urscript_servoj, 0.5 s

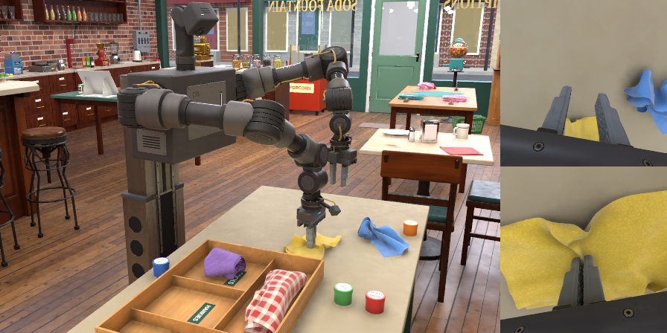R joints 89 -10 -124 76 -57 7 -1, 499 21 14, 0 0 -100, -1 -100 0, 3. L joints 109 33 -125 111 -62 7 63, 491 261 150, 0 0 -100, 98 -22 0, 31. Torso joints 762. Base. Camera 1060 -1307 657, -49 83 -26, 86 51 0
servoj([1.5503, -0.1676, -2.1664, 1.3287, -0.9865, 0.1158, -0.0207]) # right
rq_move(248) # right
servoj([1.9094, 0.5718, -2.1827, 1.9422, -1.0847, 0.1199, 1.0936]) # left
rq_move(183) # left
set_torso([0.762])
set_base([0.000, 0.000, 0.0000])

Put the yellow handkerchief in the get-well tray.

servoj([1.5951, -0.1522, -2.1330, 1.3820, -1.0149, 0.1243, 0.0052]) # right
rq_move(250) # right
servoj([1.9104, 0.5729, -2.1824, 1.9451, -1.0852, 0.1190, 1.0951]) # left
set_base([0.000, 0.000, -0.0001])
